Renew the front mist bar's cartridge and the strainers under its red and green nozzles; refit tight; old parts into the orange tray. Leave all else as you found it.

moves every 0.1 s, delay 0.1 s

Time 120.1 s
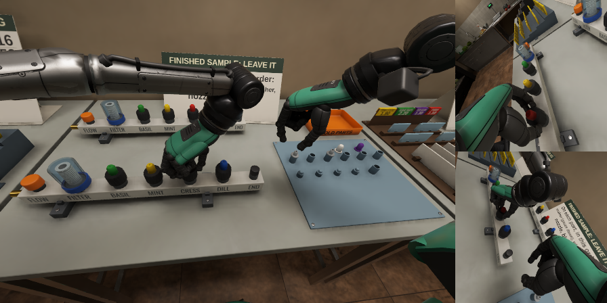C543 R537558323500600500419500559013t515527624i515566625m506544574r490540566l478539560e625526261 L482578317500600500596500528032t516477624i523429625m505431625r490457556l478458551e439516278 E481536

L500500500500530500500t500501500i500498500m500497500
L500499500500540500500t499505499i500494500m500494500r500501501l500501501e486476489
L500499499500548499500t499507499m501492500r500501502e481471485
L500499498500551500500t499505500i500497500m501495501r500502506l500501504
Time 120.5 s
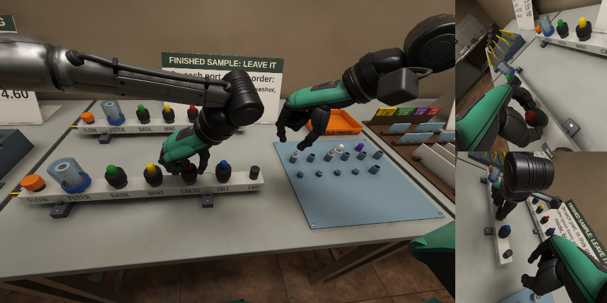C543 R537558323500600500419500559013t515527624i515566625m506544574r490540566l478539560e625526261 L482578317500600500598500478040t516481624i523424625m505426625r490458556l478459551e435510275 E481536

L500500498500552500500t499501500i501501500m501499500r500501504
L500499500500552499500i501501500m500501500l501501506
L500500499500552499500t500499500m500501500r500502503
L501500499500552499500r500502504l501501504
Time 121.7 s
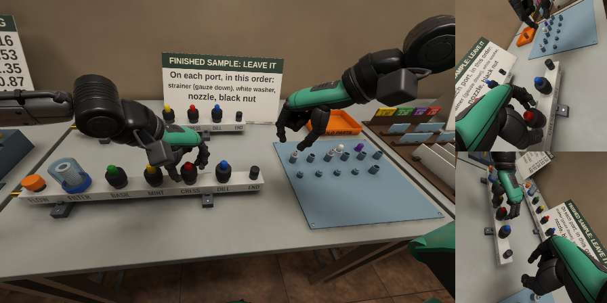C543 R537558323500600500419500559013t515527624i515566625m506544574r490540566l478539560e625526261 L482579317499600500426499433045t515483624i524424625m506424625r490460566l478461559e395516253 E481536

L499500501500543500500
L499501501500547500500
L500500501500550500500
L500501500500552500500
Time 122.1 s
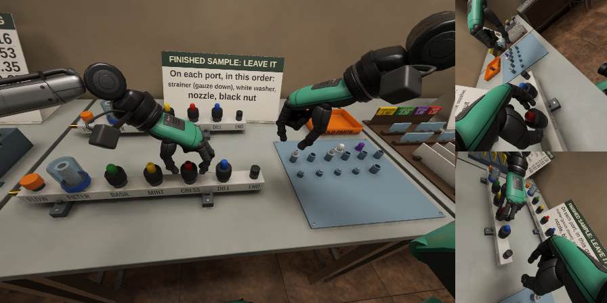C543 R537558322500600501419500559013t515527624i515566625m506544574r490540566l478539560e625525260 L482578317500600500400500492045t515483624i524424625m506424625r490460566l478461559e397529258 E481536

L500500500501553500500e537509529
L500500500501553501500
L500500500501552501500e545494527
L500501500500552501500
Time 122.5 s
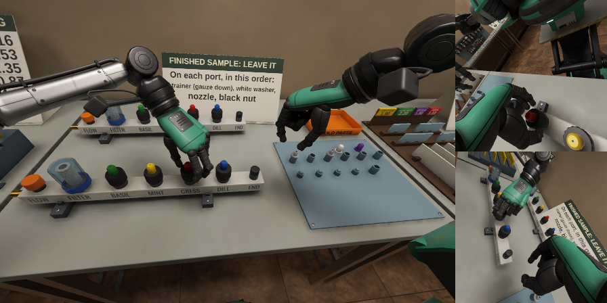C543 R537558323500600501419500559013t515527624i515566625m506544574r490540566l478539560e625525261 L482578317501600500424501565045t515483624i524424625m506424625r490460566l478461559e411535270 E481536

L500500501501552502500e546491519
L500500501501552502500e544481514
L499499500501538502500e531479508
L499499500501517502500
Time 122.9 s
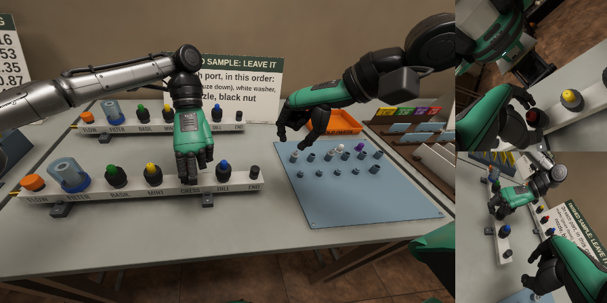C543 R537558322500600500419500559013t515527624i515566625m506544574r490540566l478539560e624525261 L482578317501600500488501599045t515483624i524424625m506424625r490460566l478461559e429531278 E481536

L499500500501504501500
hold
L499500501
L500499501500500501500
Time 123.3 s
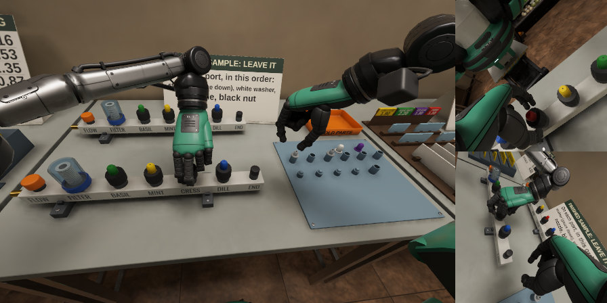C543 R537558323500600500419500559013t515527624i515566625m506544574r490540566l478539560e625525261 L482579317501600500496500600045t515483624i524424625m506424625r490460566l478461559e433528279 E481536

L500499500
Li500501500m500501500
L499500500500499500500t500494500i500506500m500506500
L499500500500497500500t500489500i500511500m500511500
